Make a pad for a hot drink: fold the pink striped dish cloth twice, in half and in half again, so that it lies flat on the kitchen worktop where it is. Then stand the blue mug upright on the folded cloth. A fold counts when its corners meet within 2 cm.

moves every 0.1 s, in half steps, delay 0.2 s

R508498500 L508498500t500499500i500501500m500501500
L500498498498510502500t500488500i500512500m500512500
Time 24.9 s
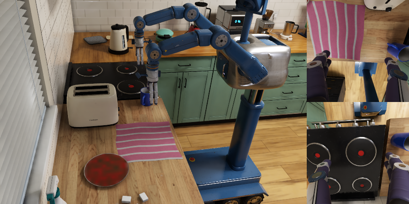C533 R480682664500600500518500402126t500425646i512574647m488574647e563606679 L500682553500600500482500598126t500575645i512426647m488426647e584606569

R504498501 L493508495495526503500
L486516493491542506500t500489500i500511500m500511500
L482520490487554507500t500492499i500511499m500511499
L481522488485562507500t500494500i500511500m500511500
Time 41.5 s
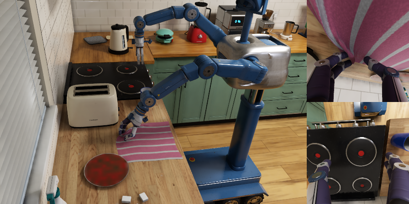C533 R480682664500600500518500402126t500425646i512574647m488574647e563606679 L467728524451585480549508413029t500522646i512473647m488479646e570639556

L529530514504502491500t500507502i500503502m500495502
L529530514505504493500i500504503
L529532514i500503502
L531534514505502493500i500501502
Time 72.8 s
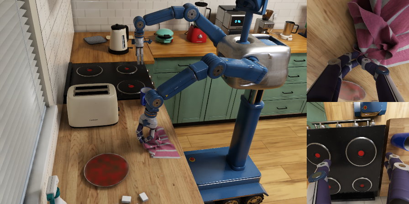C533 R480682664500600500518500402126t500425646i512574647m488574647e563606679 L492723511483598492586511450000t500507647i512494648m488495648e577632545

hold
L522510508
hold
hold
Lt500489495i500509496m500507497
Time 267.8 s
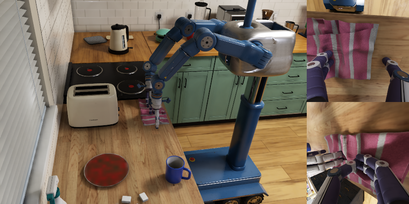C533 R500729598503579439483560578000t500498644i512504646m488503646e554621654 L507729564498600499518499402119t500569645i512432647m488433647e568610573

L502502522
L502502518
L502504512
hold
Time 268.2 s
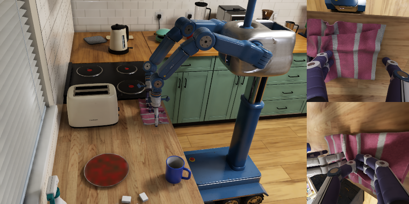C533 R500729598503579439483560578000t500498644i512504646m488503646e554621654 L506729569498600499518499402119t500569645i512432647m488432647e568610577

hold
hold
hold
hold
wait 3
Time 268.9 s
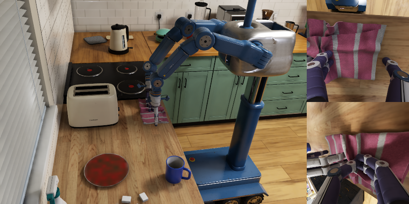C533 R500729598503579439483560578000t500498644i512504646m488503646e554621654 L506729569498600499518499402120t500569645i512432646m488432647e568611577

hold
hold
Li500499499
hold
hold
hold
hold
Li500500501
Lm500499500
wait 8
Li500501500m500500499
hold
hold
hold
Lm500500501
Li500501501
hold
hold
hold
Lm500501500
hold
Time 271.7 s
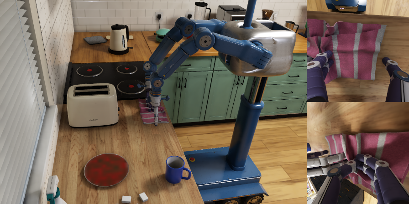C533 R500729598503579439483560578000t500498644i512504646m488503646e554621654 L506729569498600499518499402120t500569645i512432647m488432646e568611577

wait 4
R508492500 L504494501t500493500i500507500m500508500
R506484501 L504486501t500488500i500512500m500513500
R504474501 L505476503i500512500m500512500
R500466502 L507468503t500492500i500511500m500512500
R496468501 L509468502t500495500i500512500m500512500
R491474498 L509472504t500496500i500512500m500512500
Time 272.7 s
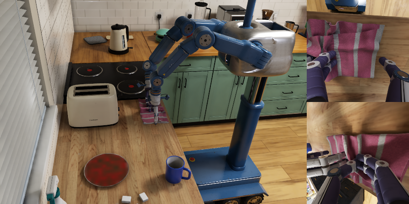C533 R499726598503579439483560578000t500498644i512504646m488503646e554618654 L506726569499600498518498402097t500558646i512443647m488444646e569607578

R495484497 Lt500495500i500511500m500512500
L505494503t500493500i500512500m500512500
Rt500503498i500497499m500497499 Lt500491500i500512500m500512500
Rt500498500i500501500m500501500 Lt500491500i500512500m500512500
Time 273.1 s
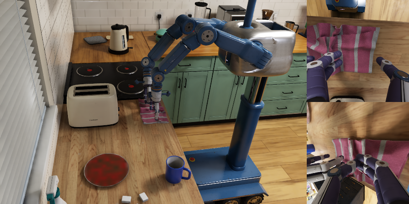C533 R497722598503579439483560578000t500498644i512504646m488503646e554617655 L506721570498600498518498402078t500552646i512456647m488458647e570605578

Lt500491500i500512500m500512500
R510496498t500499500i500501500 Lt500491500i500512500m500512500
R504494497t500495500i500504500m500504500 L505498503t500489500i500511500m500505500
R497492495t500489501i500510501m500510501 L505498505t500488500i500506500m500505500
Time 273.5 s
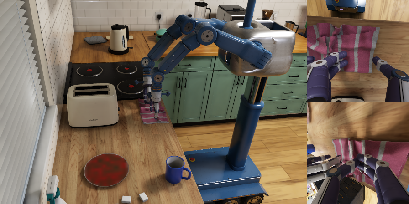C533 R497722598503579439483560578000t500496645i512505646m488504646e554617655 L507721570498600498518498402054t500542646i512470647m488471647e570605578

R491490494500500502500t500485501i500513501m500514501 L506498511502500502500t500488500i500504500m500503500
R486488493 L505496515t500491500i500501500m500501500
R486488491i500506500 L506494517502502500500t500497499i500504499m500504499
R488492492500500500500t500498500 L506494521504502499500t500495500i500501500m500501500
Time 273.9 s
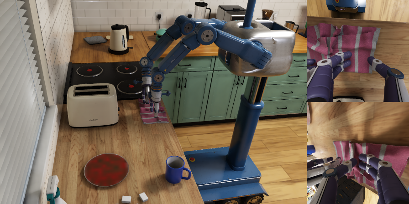C533 R494721597503580439483560578008t500487645i512512647m488512647e554619655 L507722570498600498518499402036t500530646i512478647m488477647e570604579

R494494491 L507496523t500495499i500504499m500503499
R500494492502502502500 L507496525504500501500t500490497i500506498m500506498
R513498491 L508494527504500501500t500498500i500501500m500501500
R519498492502500502500 L510494529504500501500i500497501m500499501
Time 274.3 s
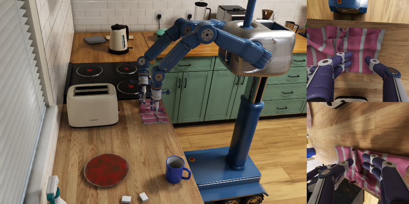C533 R489720595502580440483559579020t500481646i512518647m488518647e553623656 L507721574498600500517500402027t500524645i512480646m488479646e570604581

R521500494500500502500 L510494529504500499500
R519500494500500502500 L508494529506500499500m500498501
R519500492502500502500 L506494529
R519498492 L508496529504500501500
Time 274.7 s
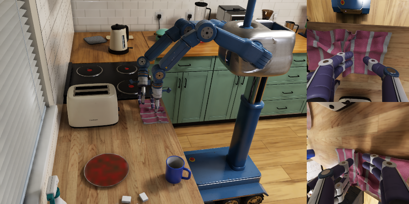C533 R488720593500581442482557580020t500481646i512518647m488518647e553623654 L508720579498600502518503402024t500521645i512480647m488480646e571603584

R519498494500500502500 L508496529504502501500
R519498494500500502500 L508494529506502501500
R519498494 L507494525
R517496494500500500500 L508494521504500499500
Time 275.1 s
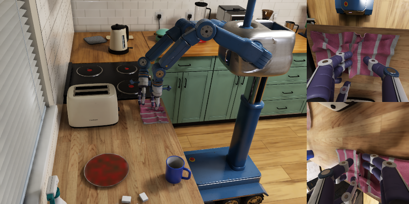C533 R488720591498582443482556581020t500481646i512518647m488518647e554622653 L508720585498600505518505402025t500522645i512479647m488480647e571602588

R518498496500500502500 L508496519
R516496497 L508496517
R516496497 L507496515
L506496511502500502500
